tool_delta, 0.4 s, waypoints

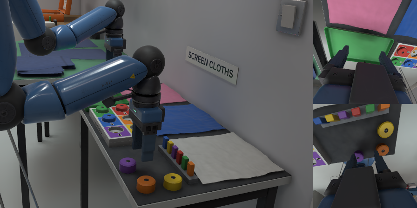R -7 402 770, 0 100 1, 39 1 -92, 54. L -147 342 1332, 0 100 0, 38 0 -93, 94. Base. Camera 472, 2 34 94, 100 -7 0

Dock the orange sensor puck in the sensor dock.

R489561516499500500500 L500500500 B500500500
